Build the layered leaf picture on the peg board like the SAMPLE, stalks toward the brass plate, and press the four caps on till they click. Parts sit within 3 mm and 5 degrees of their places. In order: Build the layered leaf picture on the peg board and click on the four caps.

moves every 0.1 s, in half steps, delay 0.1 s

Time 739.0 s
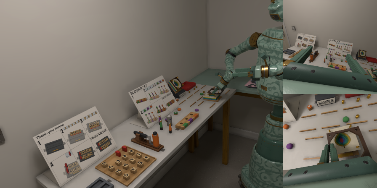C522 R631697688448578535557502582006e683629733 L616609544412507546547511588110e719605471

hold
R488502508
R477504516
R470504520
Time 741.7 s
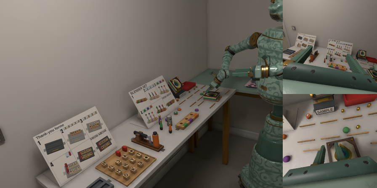C522 R619696701447576537559501581030e682623735 L616609544412507546547511588110e719605471

R452496598505504509500
R452496598507504507500
R452498598507504507500
R452498598505506509500
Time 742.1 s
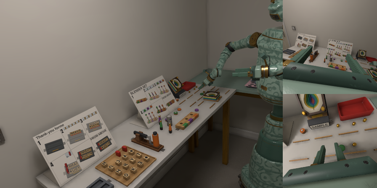C522 R609695722445572542561501579030e683616738 L616609544412507546547511588110e719605471

R452498598505506509500
R452502595505504509500
R457520582506502506500
R464538564504502504500
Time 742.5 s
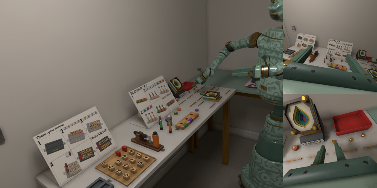C522 R598696742442566547564501577030e683615739 L616609544412507546547511588110e719605471

R476544539503502503500
R488538520
R496524504
hold
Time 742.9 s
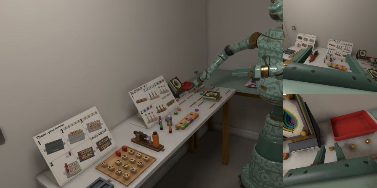C522 R593704750442565549565501576030e680622735 L616609544412507546547511588110e719605471

hold
hold
R494508506
R488518511
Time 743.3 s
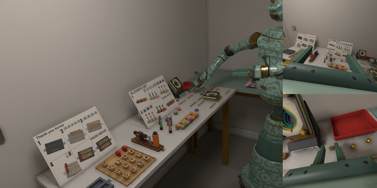C522 R593705750442565549565501576030e680623734 L616609544412507546547511588110e719605471

R487522512e485514487
R488520508
R494520503
R500520500
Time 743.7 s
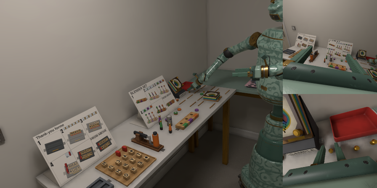C522 R590710752442565549565501576030e677626732 L616609544412507546547511588110e719606471

R501518501
R500514500
R501510499
hold
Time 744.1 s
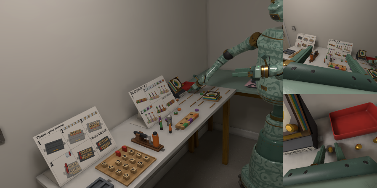C522 R590714752442565549565501576030e676629730 L616609544412507546547511588110e719606471

hold
hold
R500500500500500500470
hold
hold
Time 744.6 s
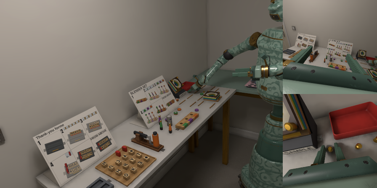C522 R590714752442565549565501576015e676629729 L616609544412507546547511588110e719606471

hold
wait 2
R500480500
R501456501
R501432501
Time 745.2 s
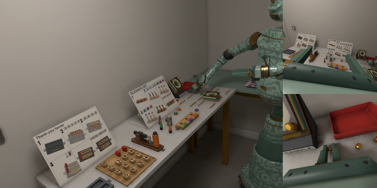C522 R590713752442565549565501576014e676629730 L616609544412507546547511588110e719606471

R504422493500498500500
R519432468500492500500
R536454436500486500500
R547480416500482500500
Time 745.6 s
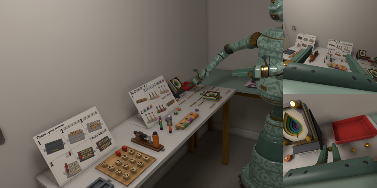C522 R592698749440565547563501578014e680618737 L616609544412507546547511588110e719606471

R553496405500480500500
R555504401499480501500
R555506401500478500500
R555508401500478500500
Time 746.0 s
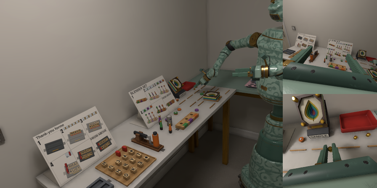C522 R603695730434565539552501586014e685613740 L616609544412507546547511588110e719606471

R556508400500478500500
R552506407500480500500
R546504415500482500500
R537504434500486500500
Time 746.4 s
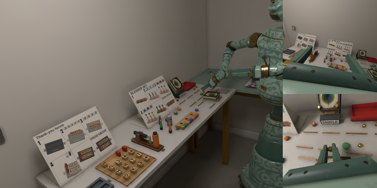C522 R615697709429565528538501593014e686615740 L616609544412507546547511588110e719606471

R525502454499490501500
R512500478
R504500493
hold
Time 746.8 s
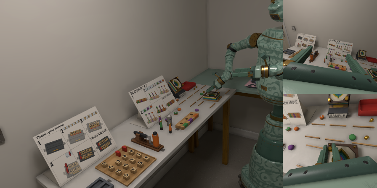C522 R620697699427564523531502595014e687619739 L616609544412507546547511588110e719606471

hold
R491502503
R481504507
R477504508
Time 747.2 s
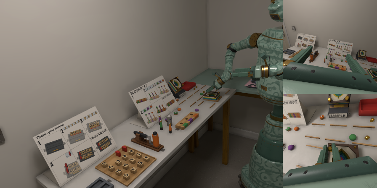C522 R619697699427564523531502595014e687619739 L616609544412507546547511588110e719606471

R476502506
R481502507
R487504504
R493506501
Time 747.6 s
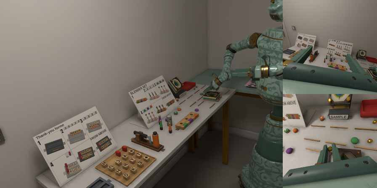C522 R615698701427564523531502595014e686620738 L616609544412507546547511588110e719606471

R497508500
R500510500
R503512500
R501512501
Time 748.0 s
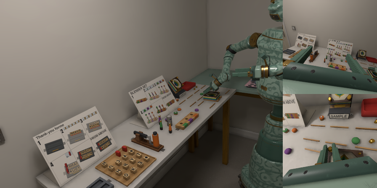C522 R614700701427564522531502595014e685621737 L616609544412507546547511588110e719606471

R500512503
R501512501
R501514501501500499500
hold
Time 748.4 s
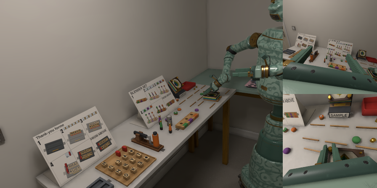C522 R614702701426564523531502595014e685623737 L616609544412507546547511588110e719606471

hold
hold
R501506501
R501500501
R501496501
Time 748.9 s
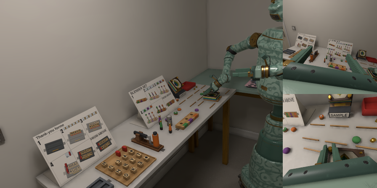C522 R614702701426564523531502595014e685623737 L616609544412507546547511588110e719606471

R501494501
R500492500500500500500
hold
hold
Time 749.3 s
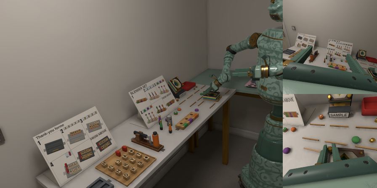C522 R614701701427565522531502595014e685622737 L616609544412507546547511588110e719606471

R500498500
hold
R500502500
R500504500500500500512
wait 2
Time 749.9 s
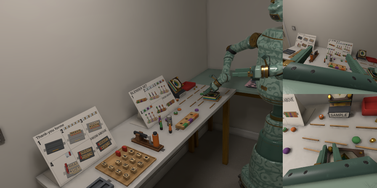C522 R614702701427565522531502595026e685622737 L616609544412507546547511588110e719606471

hold
R503498500
R503482503
R505464511500500500503
R513464540
